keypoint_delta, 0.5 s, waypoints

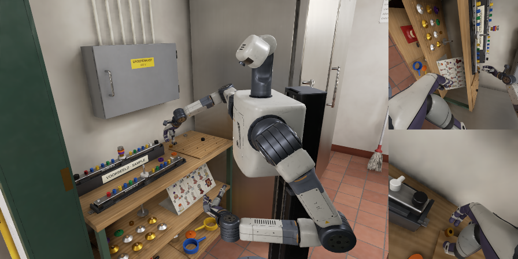R -189 597 1439, 0 100 1, -69 -1 73, 41, tips 15 19 125, 24 75 125, 7 75 125, -10 40 66, -21 39 60. L 62 609 860, 23 -26 94, 66 -66 -34, 96, tips 15 12 123, 21 -106 124, 4 -106 125, -13 -107 122, -28 -104 102. Base. Camera 662, -2 34 94, 100 4 0

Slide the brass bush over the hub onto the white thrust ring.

R499513523502499496495499503t500500500i500501500m500500500r500501499l500501499 L500500500 B500500500
